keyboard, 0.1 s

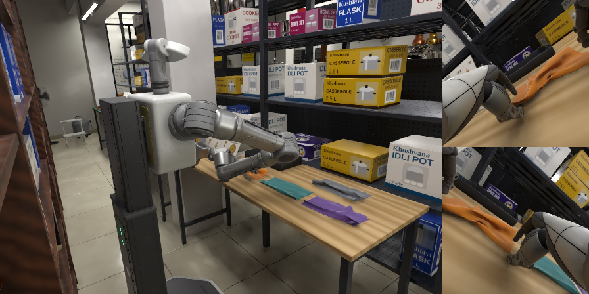R 134 567 1383, 40 88 25, 74 -47 48, 20, tips 14 26 134, 16 77 136, 7 47 80, -11 43 71. L 25 567 1554, 39 88 25, -74 47 -48, 19, tips 15 -26 134, 16 -76 136, 7 -47 80, -11 -43 71. Base. Camera 597, -2 28 96, 100 6 0

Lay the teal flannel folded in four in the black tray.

R> a3 r1 s2 x1 L> a3 r1 s2 x1
